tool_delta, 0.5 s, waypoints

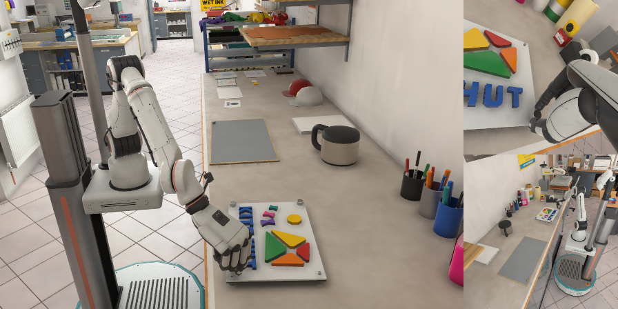R -25 705 777, 1 100 -1, 87 -1 -50, 7, tips 22 45 176, 22 84 179, 9 63 93, -14 59 83, -31 58 75. Base. Camera 764, -2 43 90, 100 4 0

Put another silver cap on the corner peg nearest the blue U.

R500500510500500500493t501507498i501493498m500500500r500500500l501500501 B500500500
